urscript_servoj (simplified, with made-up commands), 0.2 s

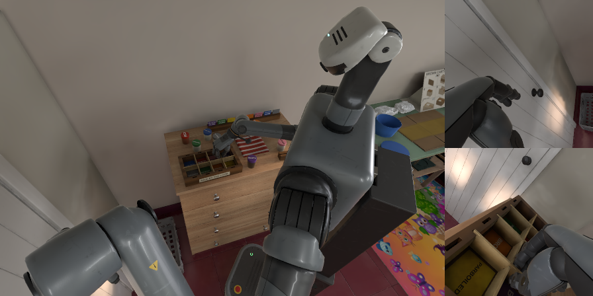R joints -10 33 -14 112 49 -56 -38, 458 -234 45, 8 0 -100, 63 77 6, 0, tips 17 38 123, 24 53 124, 6 52 124, -13 35 64. L joints -11 60 49 133 76 -101 17, 397 457 457, 0 0 -100, -100 0 0, 96, tips 17 13 122, 29 -106 123, 6 -107 125, -18 -107 121. Torso joints 927. Base. Camera 116 473 920, 30 -63 -72, -89 -45 2
right: servoj([-0.1832, 0.5701, -0.2417, 1.9468, 0.8584, -0.9818, -0.6694])
right: rq_move(255)
right: set_thumb([0.017, 0.038, 0.123])
right: set_index([0.024, 0.053, 0.124])
right: set_middle([0.006, 0.052, 0.124])
right: set_ring([-0.013, 0.035, 0.064])
left: servoj([-0.1880, 1.0537, 0.8513, 2.3171, 1.3238, -1.7584, 0.2953])
left: rq_move(0)
left: set_thumb([0.017, 0.013, 0.122])
left: set_index([0.029, -0.106, 0.123])
left: set_middle([0.006, -0.107, 0.125])
left: set_ring([-0.018, -0.107, 0.121])
set_torso([0.927])
set_base([0.000, 0.000, 0.0000])

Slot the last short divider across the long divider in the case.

right: servoj([-0.1816, 0.5669, -0.2464, 1.9382, 0.8545, -0.9770, -0.6720])
left: servoj([-0.1870, 1.0552, 0.8491, 2.3149, 1.3234, -1.7574, 0.2953])
set_base([0.000, 0.000, -0.0001])
